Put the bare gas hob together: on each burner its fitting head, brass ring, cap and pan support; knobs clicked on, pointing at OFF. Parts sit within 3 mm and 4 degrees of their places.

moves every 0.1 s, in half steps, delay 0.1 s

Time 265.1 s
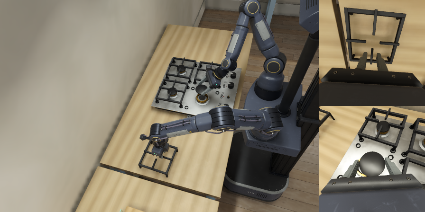C553 R531818507433573490485500599075e601721563 L471825405500600500537500593026e542733398

R503526472
R501510491
hold
hold
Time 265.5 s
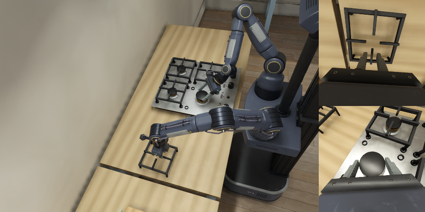C553 R531822501433573487481500598075e592726562 L471825405500600500537500593026e542733398

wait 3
R503498503
hold
R505498503
hold
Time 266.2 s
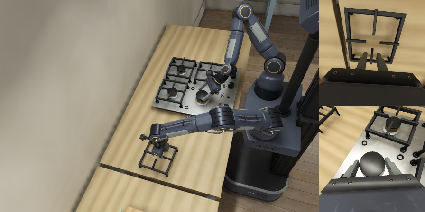C553 R531822502433573487481500598075e592726563 L471825405500600500537500593026e542733398

R503498501501500502500
R503500501 L503502501
R504508501500498500500 L503518501
R504514501 L504534501
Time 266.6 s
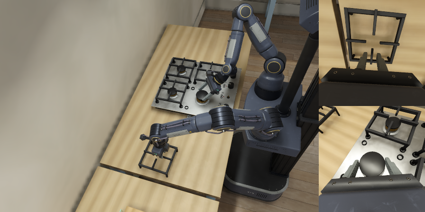C553 R531822502433573487481500598075e592726563 L471825405500600501537500593026e542733398

R502516499 L504538501
R502514499 L503532501
R503510501 L503524501
R503506501 L503514501
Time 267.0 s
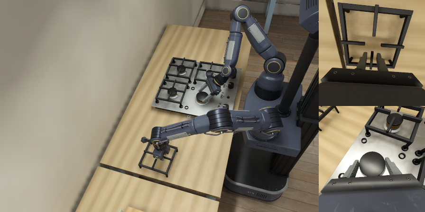C553 R532826501433573486480500598075e589730564 L471833406500600500537500593026e540736398

L503506501
hold
hold
R502500499500500500517 L503498501499500498474
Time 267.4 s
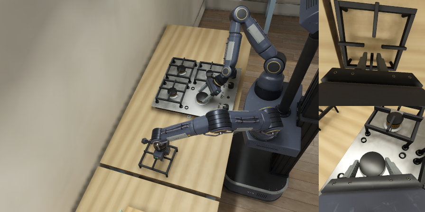C553 R532827502433573486480500598075e589730564 L471835406500600500537500593026e539737398

hold
hold
hold
hold
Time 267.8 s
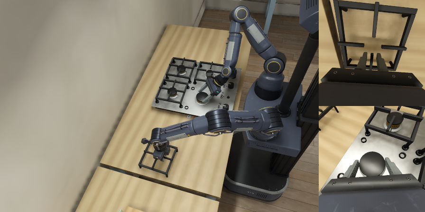C553 R532827502433573486480500598075e589730564 L471835406501600500537500593026e539737398

hold
hold
hold
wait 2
R508472510501502497460e530472496 L513470506
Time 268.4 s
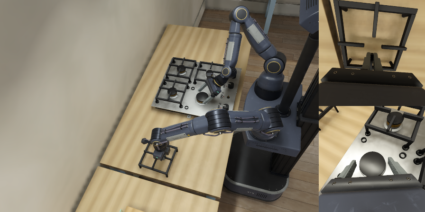C553 R531827501433573486480500598092e588730564 L471835406501600500537500593008e539737398

R512444523501506496500e564442489 L526444515
R526438546500514494500e590428485 L546430531501498504500
R536450572501520489500e603434485 L567436543
R543468591502522487500 L579446556
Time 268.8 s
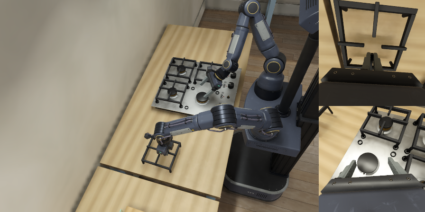C553 R535817508435576491487500599086e600720562 L479826410501600500536500593008e544730398

R548484600502522487500 L585458560
R548496602500522487500 L585472565500498500500
R549500604500522487500 L584476569
R551502603500522487500 L583480572
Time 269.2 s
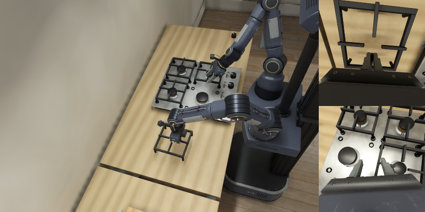C553 R545814530442582502504500600052e622710559 L497819423501600500535500594008e557718401

R550500599500522487500 L578484571
R550500601498524488500 L578488577
R550502599498522488500 L572490579501498502500
R550502599498522486500 L567492583
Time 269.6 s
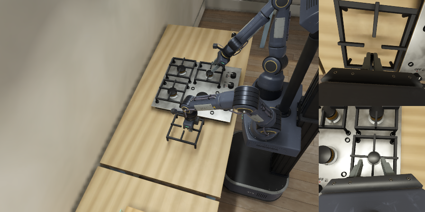C553 R555814552451586510521501598052e636707555 L513817439501600500535500594008e565711404

R550500599498522486500 L567492588
R551500597496522487500 L561494589502500499500
R550498595496522489500 L557494591
R541498579497518491500 L544496576503500501500
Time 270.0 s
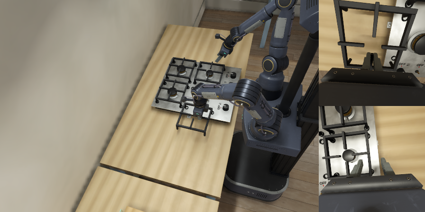C553 R565815573461591515537501593052e642706552 L527817458501600499534500594008e566709410

R533500561497514492500 L530494560
R528500552497512492500e508508516 L523496551e487506523
R528498552498512494500e516514524 L522496554501498502500
R533498563497514492500e521518533 L525496563
